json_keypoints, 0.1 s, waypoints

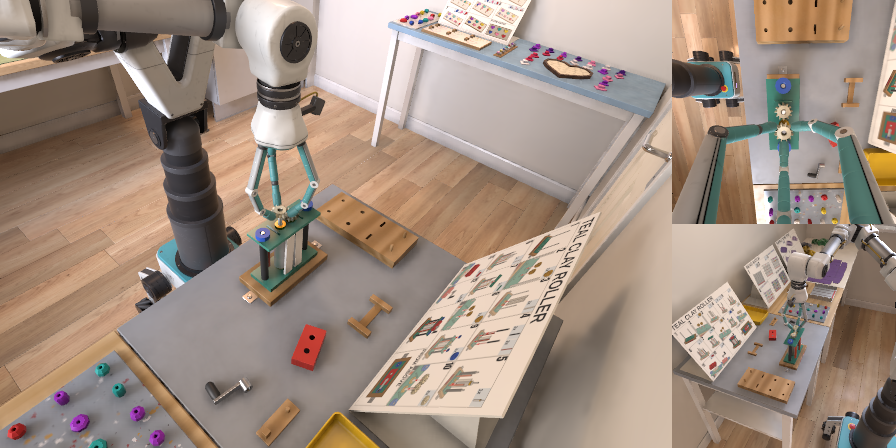R 471 -98 181, 1 0 -100, 86 -51 1, 24, tips 0 -18 199, 16 9 199, -16 9 199. Base. Camera 835 -450 637, -41 60 -69, 76 64 10
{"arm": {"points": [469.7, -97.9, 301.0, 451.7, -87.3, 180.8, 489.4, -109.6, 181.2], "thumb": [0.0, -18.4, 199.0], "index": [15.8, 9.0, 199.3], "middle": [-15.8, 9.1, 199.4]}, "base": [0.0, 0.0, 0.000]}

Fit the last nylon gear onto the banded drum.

{"arm": {"points": [470.4, -98.6, 294.9, 458.2, -91.0, 174.9, 483.3, -105.8, 175.0], "thumb": [0.0, -13.1, 197.6], "index": [7.7, 4.6, 196.7], "middle": [-7.8, 4.7, 196.8]}, "base": [-0.1, 0.7, 0.001]}
